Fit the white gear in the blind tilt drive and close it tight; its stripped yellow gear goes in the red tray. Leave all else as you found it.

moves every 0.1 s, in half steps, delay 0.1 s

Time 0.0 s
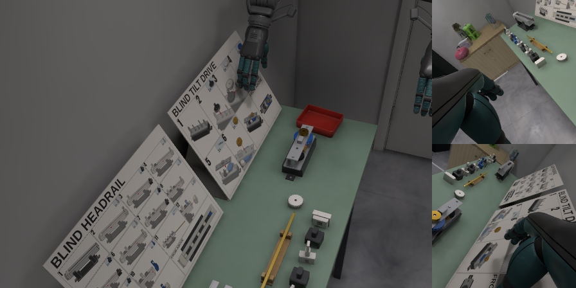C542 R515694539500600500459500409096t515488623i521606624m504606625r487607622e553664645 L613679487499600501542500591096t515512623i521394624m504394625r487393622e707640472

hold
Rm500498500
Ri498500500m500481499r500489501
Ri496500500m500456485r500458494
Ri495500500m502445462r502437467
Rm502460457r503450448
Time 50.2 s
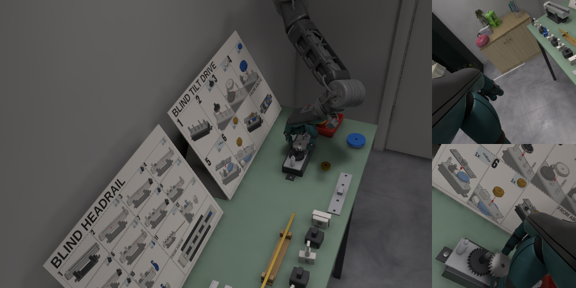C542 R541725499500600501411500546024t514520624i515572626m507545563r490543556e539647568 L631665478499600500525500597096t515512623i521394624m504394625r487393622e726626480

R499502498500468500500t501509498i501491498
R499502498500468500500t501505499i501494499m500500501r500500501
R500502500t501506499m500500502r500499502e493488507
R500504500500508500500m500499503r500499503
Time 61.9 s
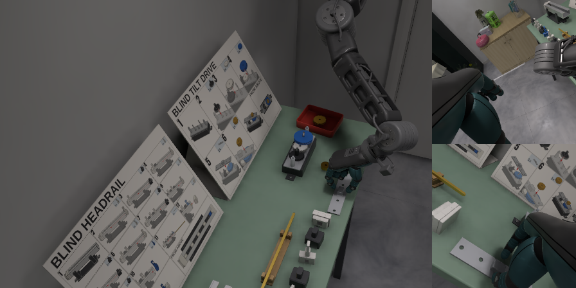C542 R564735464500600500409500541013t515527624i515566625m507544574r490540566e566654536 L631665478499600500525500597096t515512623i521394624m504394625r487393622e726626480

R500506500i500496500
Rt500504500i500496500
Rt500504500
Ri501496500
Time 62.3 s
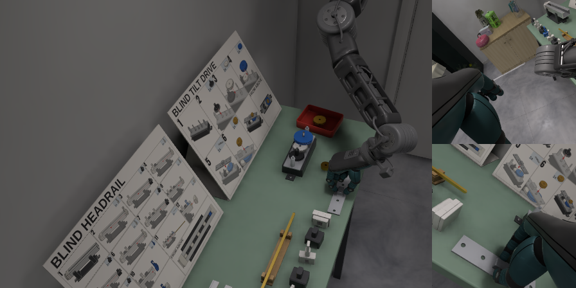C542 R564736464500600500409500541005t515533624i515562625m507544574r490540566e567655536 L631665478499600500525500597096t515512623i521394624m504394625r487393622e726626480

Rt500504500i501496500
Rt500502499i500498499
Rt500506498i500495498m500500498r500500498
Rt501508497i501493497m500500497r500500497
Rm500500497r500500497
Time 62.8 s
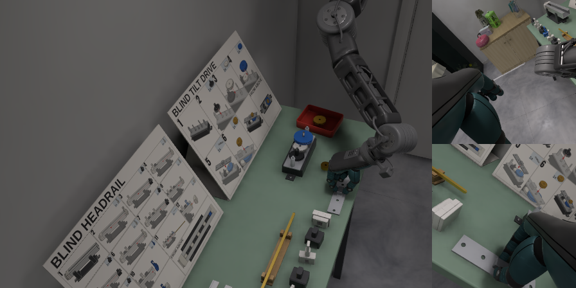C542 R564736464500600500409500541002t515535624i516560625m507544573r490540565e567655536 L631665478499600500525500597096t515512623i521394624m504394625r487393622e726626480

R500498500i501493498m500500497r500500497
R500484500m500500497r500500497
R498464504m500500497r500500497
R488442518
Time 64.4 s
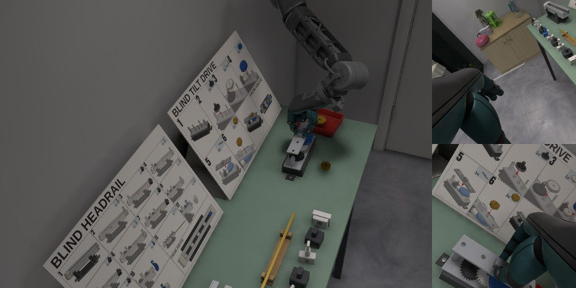C542 R542714499500600499409500542002t516535624i516560625m507545562r490543556e536641570 L631665478499600500525500597096t515512623i521394624m504394625r487393622e726626480

R500500500
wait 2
R500502500501500502500
R502506499502498503500
R502508499502498503500
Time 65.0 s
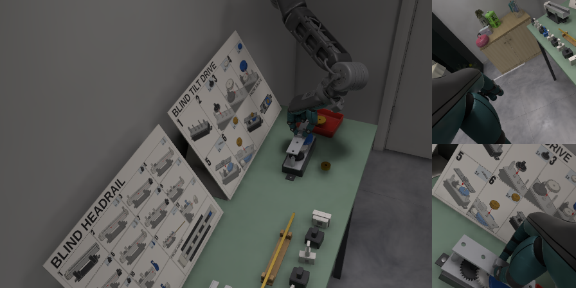C542 R542715499500600500409500542002t516535624i516560625m507545562r490543556e536642570 L631665478499600500525500597096t515512623i521394624m504394625r487393622e726626480

R500508500
R500508500
R500510500
R500510500
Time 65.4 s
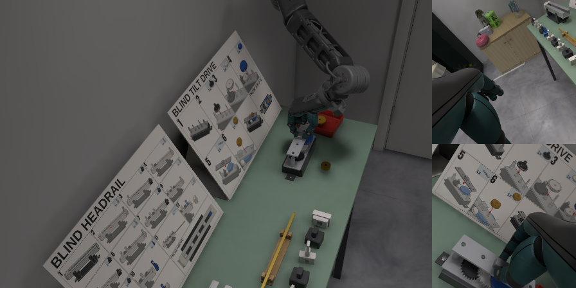C542 R542717499498600501409498541002t516535624i516560625m507545562r490543556e537643569 L631665478499600500525500597096t515512623i521394624m504394625r487393622e726626480

R500510500
R500508500
R500508500
R500508500t500503499i500496499
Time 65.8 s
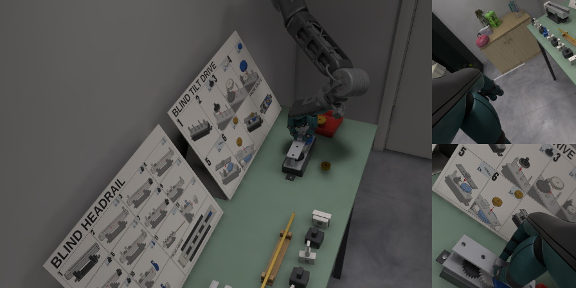C542 R542719499498600501409498541002t516535624i516560625m507545562r490543556e537644569 L631665478499600500525500597096t515512623i521394624m504394625r487393622e726626480

R500508500t500499500i500499500
Rt500498500i500502500
R500502500t500496500i500504500
hold
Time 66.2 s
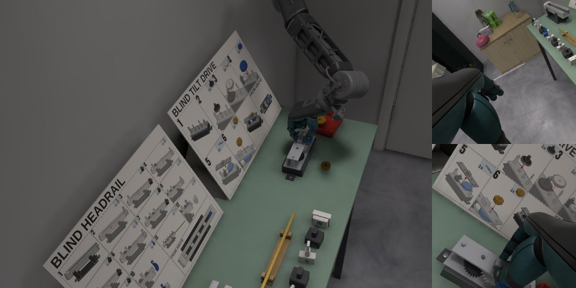C542 R542720499498600501409498541005t515534624i516561625m507545562r490543556e537644569 L631665478499600500525500597096t515512623i521394624m504394625r487393622e726626480

Rt500497500m500500502r500499502
Rt500497500r500499505
R500490500i500501500m500499507r500499505
R500476500m500497506r500499506
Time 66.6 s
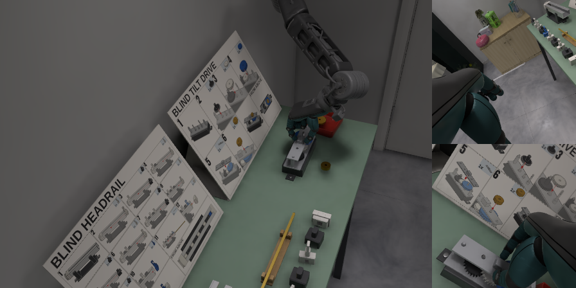C542 R542720499498600501409498541010t515530624i516565625m507545564r490542558e537644569 L631665478499600500525500597096t515512623i521394624m504394625r487393622e726626480

R508466495500496500500t500492500i500508500m499499507r500499505
R525466484500492500500m499501504r500499504
R544482469499490498500m500501503
R563510454499486498500t500497500i499502500m500500502r500500501
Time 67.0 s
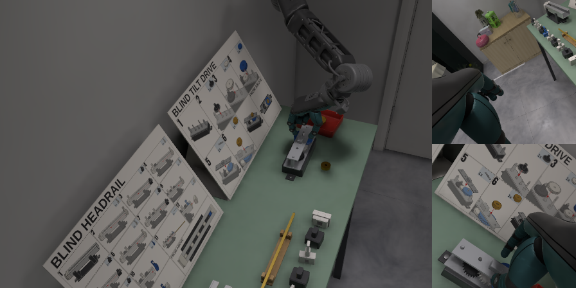C542 R544714498498600501408498538019t515523624i516571625m506544572r490540565e537643568 L631665478499600500525500597096t515512623i521394624m504394625r487393622e726626480

R566538454501484497500r500500501e532526450
R555560464501484497500m500500501e532526457
R531564477499488498500m500500501
R513556491498492501500
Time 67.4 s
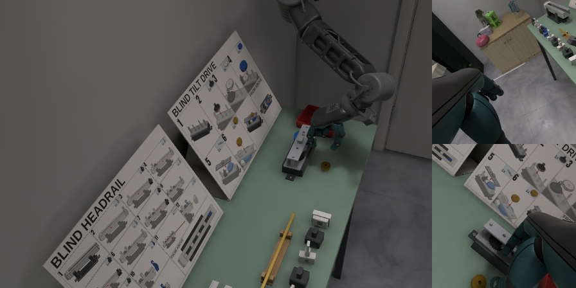C542 R558723488500600501404500527023t515520624i515573625m506544574r490540566e544649558 L631665478499600500525500597096t515512623i521394624m504394625r487393622e726626480

R502538499
R500516500
R500502500499500498500
hold
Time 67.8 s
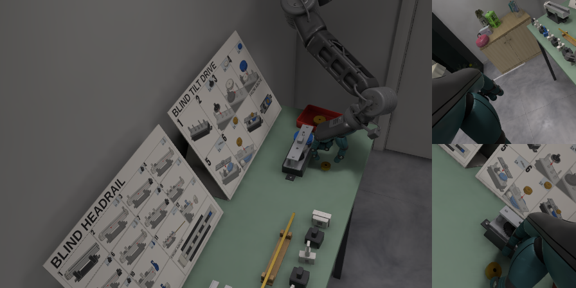C542 R559729487499600500403499525023t515520624i515573625m506543574r490540566e546651557 L631665478499600500525500597096t515512623i521394624m504394625r487393622e726626480

hold
R498518501
R498532501
R499534503
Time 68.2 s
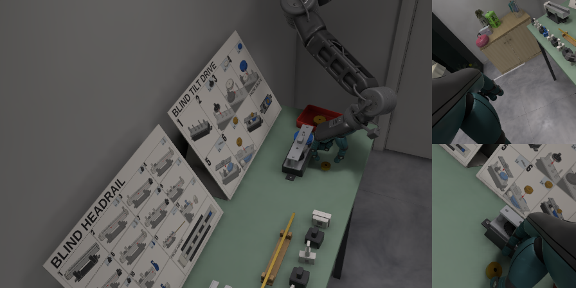C542 R558731487500600500403500525023t515520624i515573625m506543574r490540566e546652558 L631665478499600500525500597096t515512623i521394624m504394625r487393622e726626480

R501524502t500505500i500494500
R500514500t500511500i501488500
Rt500511500
Rt500502500i500497499
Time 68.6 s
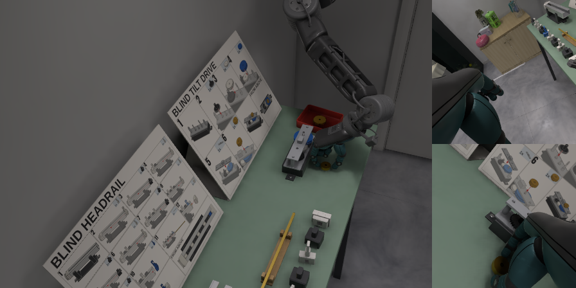C542 R558736488500600500403500525015t515525624i515568626m506543574r490540566e548654557 L631665478499600500525500597096t515512623i521394624m504394625r487393622e726626480

Rt501506498i501493497m500500498r500500498
Rt502512497i502488496m500500497r500500497
Rt501513497m500500497r500500497
Rt501514497i502488497m500500497r500500497
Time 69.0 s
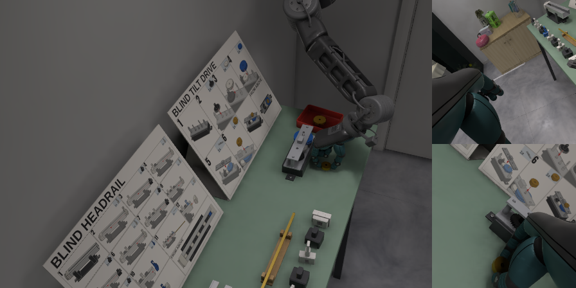C542 R558736488500600500403500525013t515527624i516565625m506544573r490540564e548654557 L631665478499600500525500597096t515512623i521394624m504394625r487393622e726626480

Ri501487497m500500497r500500497
R500498500t501511497i501489497m500500497r500500497
R500486500t500506498i500493498m500500497r500500497
R500466500500498500500t500504499i501494499m500500497r500501497
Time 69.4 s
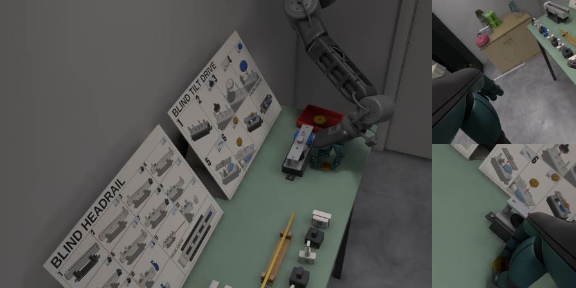C542 R558736488500600500403500525012t515528624i515565625m506544569r490540561e548654557 L631665478499600500525500597096t515512623i521394624m504394625r487393622e726626480

R494442506500490500500t500505499m500500497e474468515
R487424513500482500500m500501498r500501499e461454528
R473418532500476500500t500507498r500501500
R463426549500474500500t500508498i500493498m500501499r500501499
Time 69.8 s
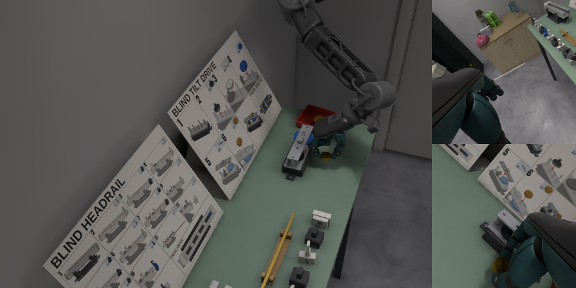C542 R557725489500600499402500518013t515527624i516565626m507544565r490541558e542648561 L631665478499600500525500597096t515512623i521394624m504394625r487393622e726626480

R454446561502476499500t501510498i501491497m500500499
R451466563501478497500t501511498i501489497
R459488551499482498500t501512497i502488497m500500499r500501499
R473504535500488500500t501514496i502487496
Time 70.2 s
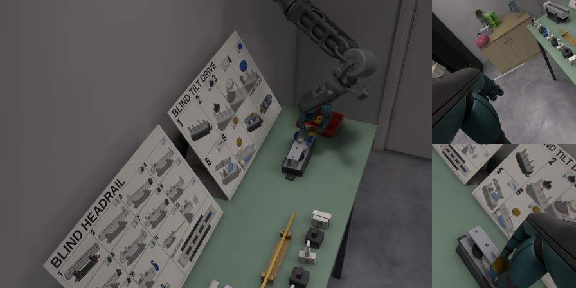C542 R548712501501600500400501499013t515527624i515565625m507545564r490542557e533637578 L631665478499600500525500597096t515512623i521394624m504394625r487393622e726626480

R487508516500494500500
R496504505t501513497m500500499
hold
hold
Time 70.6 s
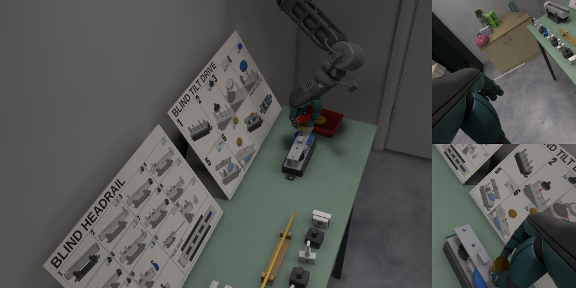C542 R544713506501600499400501493012t515528624i515565625m507545563r490543556e531633584 L631665478499600500525500597096t515512623i521394624m504394625r487393622e726626480

Rt501509498i501492498
Rt500505499i500495499
R500502500m500500501r500499501
R502506499m500500502
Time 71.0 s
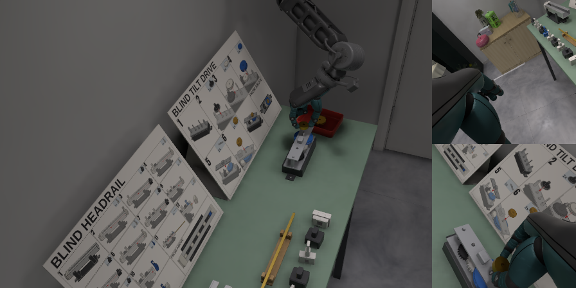C542 R544713506501600499400501494013t515527624i515565625m507545563r490543556e531634584 L631665478499600500525500597096t515512623i521394624m504394625r487393622e726626480

R502508499
R502510499
R500512500
R500512500
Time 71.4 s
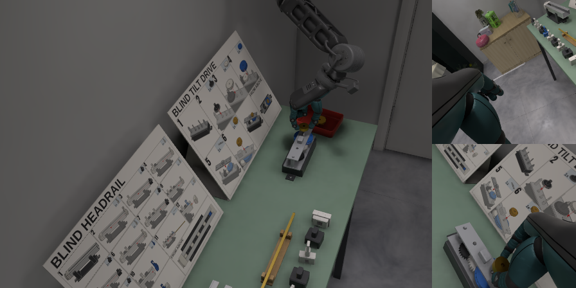C542 R545715506501600499400501494013t515527624i515566625m507545564r490542557e531634584 L631665478499600500525500597096t515512623i521394624m504394625r487393622e726626480

R500510500
R500510500
R500510500
R500508500500506500500
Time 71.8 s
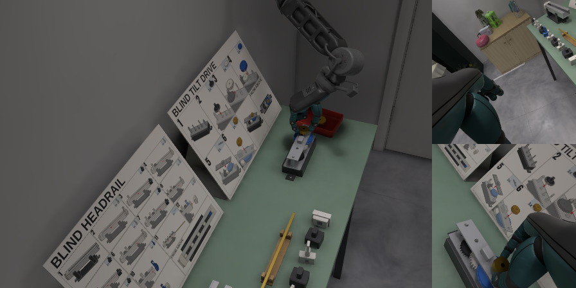C542 R545717506501600499400501494013t515527624i515566625m507545564r490542557e531635583 L631665478499600500525500597096t515512623i521394624m504394625r487393622e726626480

R500506500500514500500
R500504500500526500500
R501504502500534500500
R501504502500536500500t501507498i501493498r500500501e507510474
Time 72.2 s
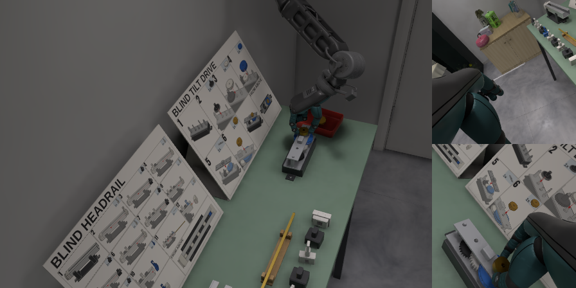C542 R545719505501600499400501508013t514527624i515566625m507545564r490542557e533638580 L631665478499600500525500597096t515512623i521394624m504394625r487393622e726626480

R501504502500536500500t501509498i501491498r499500500
R501502502502538499500t501510497i501490497m500500499
R502502503502536499500t501509498i501492498r500501499
R502502503500524500500t501503499i501497499r501500500
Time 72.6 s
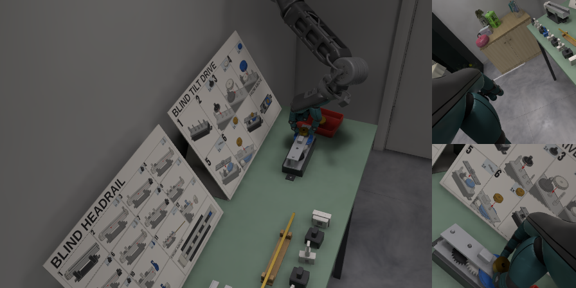C542 R544719506501600499405501531013t514527624i515565625m507545564r489542557e534640576 L631665478499600500525500597096t515512623i521394624m504394625r487393622e726626480

Rt500499500i500501500m500500501
R501500502t500497500i500503500
Rt500495500i500504500
hold
